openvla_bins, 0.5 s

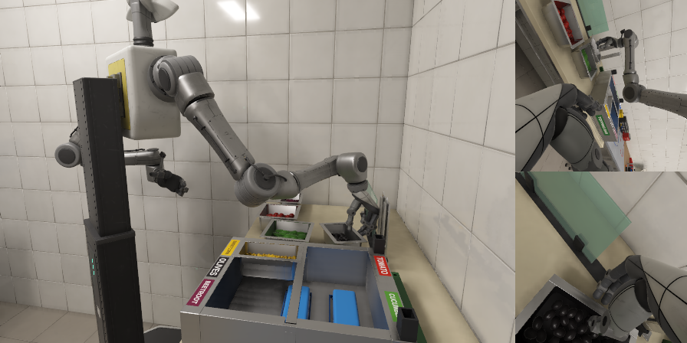R 333 198 1098, -34 93 16, 94 32 16, 26, tips 15 30 134, 26 72 135, 7 72 135, -11 44 71. L -330 31 1198, 3 -3 -100, -90 -43 -1, 104, tips 9 10 133, 25 -112 135, 6 -113 135, -11 -113 131. Base. Camera 490, -1 -98 -21

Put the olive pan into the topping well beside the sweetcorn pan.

126 136 129 128 128 128 22 129 133 128 128 123 128 128 122 128 128 128 128 128 128 128 128 128 128 255 128 128 128 128 128 128 128 128 128 128 128 128 128 128 128
